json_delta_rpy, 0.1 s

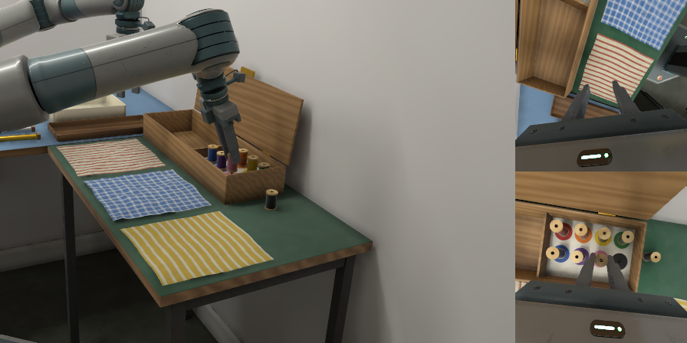R 712 -63 849, 34 0 -94, -1 -100 0, 28. L 545 266 954, 0 0 -100, -87 -49 0, 54. Base. Camera -29 -1290 1382, 52 77 -37, 84 -53 8

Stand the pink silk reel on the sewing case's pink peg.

{"right": {"position": {"x": -0.2, "y": 0.0, "z": -2.9}, "grip": 0.20}}
